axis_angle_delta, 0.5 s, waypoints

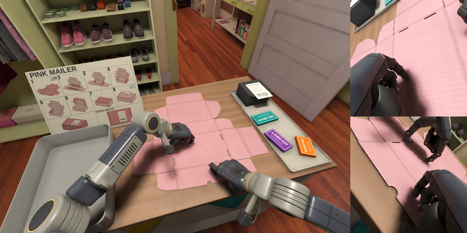R 384 -6 1, 15 10 -98, 82 55 18, 28, tips 15 17 106, 16 77 107, 6 44 75, -10 40 66, -22 39 60. L 532 115 16, 0 0 -100, -41 91 0, 49, tips 14 -3 123, 15 -88 124, 6 -44 74, -10 -40 66, -22 -39 60. Base. Camera 173 142 584, 68 -1 -73, -7 -100 -5

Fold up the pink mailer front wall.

right position: 1.2 -0.7 -0.5; rotation: -0.58 0.80 0.17 3.8; gripper: 2.8; thumb: 0.0 0.0 0.0; index: 0.0 0.0 0.0; middle: 0.0 0.0 0.0; ring: 0.0 0.0 0.0; little: 0.0 0.1 0.0
left position: -0.1 0.2 -2.1; rotation: -0.23 0.83 -0.51 0.5; gripper: 4.5; thumb: -0.1 -0.4 -0.1; index: 0.1 -0.1 0.1; middle: 0.0 0.0 0.0; little: 0.0 0.0 0.0
base: 0.0 0.0 0.0
